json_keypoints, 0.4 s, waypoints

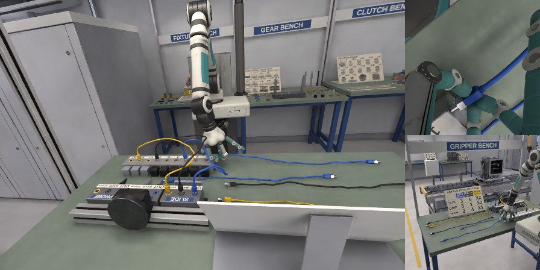R 444 51 36, 1 24 -97, 100 -5 0, 12, tips 0 -15 132, 100 -32 140, 7 11 131, -6 11 131, -90 -29 145. Base. Camera 1152 86 473, -90 -14 -41, -10 99 -11
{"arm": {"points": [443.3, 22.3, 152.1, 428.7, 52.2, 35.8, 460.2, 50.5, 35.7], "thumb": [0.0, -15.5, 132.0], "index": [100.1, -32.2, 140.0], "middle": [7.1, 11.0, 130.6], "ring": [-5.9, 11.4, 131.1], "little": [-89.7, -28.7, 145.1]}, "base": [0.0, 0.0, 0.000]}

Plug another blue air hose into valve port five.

{"arm": {"points": [447.1, 18.1, 161.9, 438.4, 47.8, 45.5, 458.3, 46.6, 45.5], "thumb": [0.0, -5.3, 124.2], "index": [100.6, -32.6, 139.9], "middle": [2.4, 4.1, 124.8], "ring": [-2.4, 3.1, 125.2], "little": [-90.2, -28.8, 144.8]}, "base": [0.0, 0.0, -0.001]}
